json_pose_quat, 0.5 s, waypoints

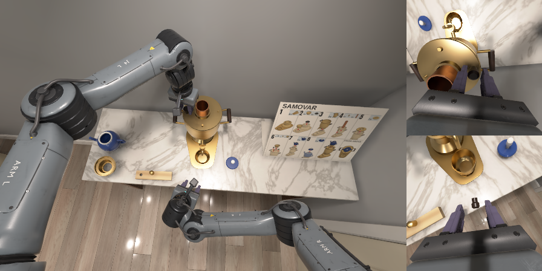R 301 60 78, 51 -16 -85, -31 -95 0, 49. L 575 101 262, -1 0 -100, 26 97 0, 32. Base. Head 5 69. Camera 216 4 917, 36 3 -93, 8 -100 0
{"right": {"position": [0.301, 0.060, 0.078], "rotation": [0.043, 0.949, -0.150, 0.273], "gripper": 0.049}, "left": {"position": [0.575, 0.101, 0.262], "rotation": [0.004, -0.132, -0.991, 0.001], "gripper": 0.032}, "base": [0.000, 0.000, 0.000], "head": [0.080, 1.202]}

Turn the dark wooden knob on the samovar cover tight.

{"left": {"position": [0.577, 0.099, 0.263], "rotation": [0.000, -0.132, -0.991, 0.000], "gripper": 0.000}, "head": [0.078, 1.202]}
